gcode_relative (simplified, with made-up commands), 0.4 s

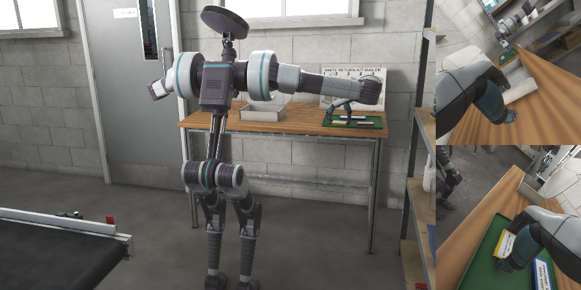R 674 -503 844, 0 2 -100, 7 100 2, 81, tips 21 6 153, 30 107 155, 6 108 155. L 769 225 954, -1 -27 -96, 2 96 -27, 61, tips 21 -17 153, 30 -98 154, 5 -99 154. Base. Camera -1723 -639 1519, 88 34 -33, 34 -94 -5

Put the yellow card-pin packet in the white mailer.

T1 G91 G1 X-0.1 Y0.3 Z22.7 A0.0 B0.0 C0.0 S65.3
T1 M100 (index) 0.0 -1.4 -0.1
T1 M100 (middle) 0.0 -0.9 -0.2
T2 G91 G1 X0.0 Y0.0 Z0.0 A0.0 B0.0 C0.0 S61.2
